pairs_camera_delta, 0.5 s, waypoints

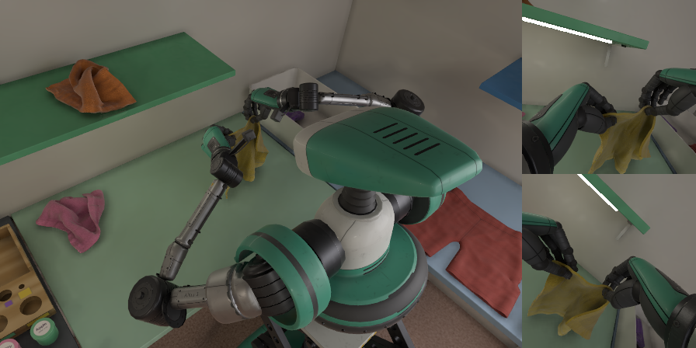R -28 -167 1167, -35 49 80, -71 -69 11, 0, tips 15 40 123, 21 56 125, 4 56 124, -12 52 122, -27 54 109. L -91 -112 1135, 31 -15 94, 74 66 -14, 0, tips 15 -37 125, 21 -51 126, 4 -50 126, -13 -47 122, -28 -49 109. Base. Camera 1015, 9 -68 -72

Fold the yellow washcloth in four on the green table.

R: position x=-5 y=+10 z=-11 rotation rx=+0.5 ry=-3.7 rz=-3.3 grip=-1 thumb thumb_x=+2 thumb_y=+13 thumb_z=-5 index index_x=-1 index_y=-8 index_z=-3 middle middle_x=+0 middle_y=-2 middle_z=-1 ring ring_x=+0 ring_y=+0 ring_z=+0 little little_x=+0 little_y=+0 little_z=+0 | L: position x=-10 y=-1 z=-19 rotation rx=-5.9 ry=+0.0 rz=+11.9 thumb thumb_x=+2 thumb_y=-19 thumb_z=-8 index index_x=-1 index_y=+11 index_z=-4 middle middle_x=+1 middle_y=+6 middle_z=-3 ring ring_x=+0 ring_y=-1 ring_z=+0 little little_x=+0 little_y=-1 little_z=+0 | base forward=+0 left=+0 turn_left=+0.0
